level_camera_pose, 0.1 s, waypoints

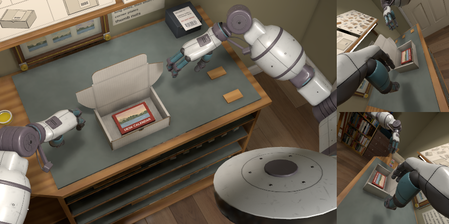R 95 1210 908, -30 95 -1, -87 -29 -39, 74, tips 21 7 153, 30 102 155, 6 100 155. L -277 1231 664, -1 97 26, -64 20 -74, 50, tips 21 -23 153, 30 -93 154, 6 -93 155. Base. Camera 2261, 3 85 52, 100 -3 0
R524803477470595499413471461074t500500500i500500500m500500500 L431808416499597526436520426050t500500500i500500500m500500500 B500500500

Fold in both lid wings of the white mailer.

R521803482462593502425471441054t500514500i500492500m499494500 L429807422503594534420523444050m500501500
